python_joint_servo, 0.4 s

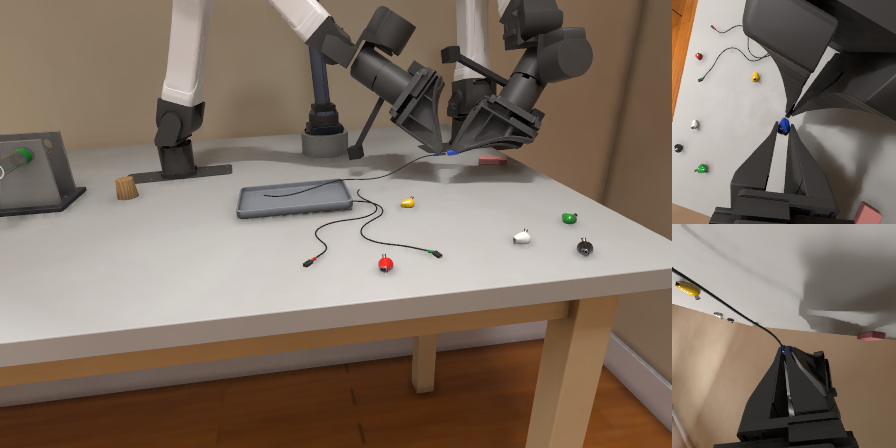R joints 73 17 120 -14 114 -9, 274 131 860, 62 61 -50, -79 51 -35, 5. L joints 0 -12 144 32 52 76, 287 161 864, 21 -61 -76, -89 19 -40, 16. Camera 945 -182 1047, -90 19 -40, 22 97 -4
right.servo_j([1.268, 0.295, 2.092, -0.241, 1.991, -0.157])
right.gripper.move(0.005)
left.servo_j([0.003, -0.203, 2.514, 0.558, 0.913, 1.327])
left.gripper.move(0.016)

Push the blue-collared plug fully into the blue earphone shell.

right.servo_j([1.268, 0.296, 2.092, -0.241, 1.991, -0.155])
right.gripper.move(0.000)
left.servo_j([-0.050, -0.142, 2.514, 0.558, 0.822, 1.266])
left.gripper.move(0.006)
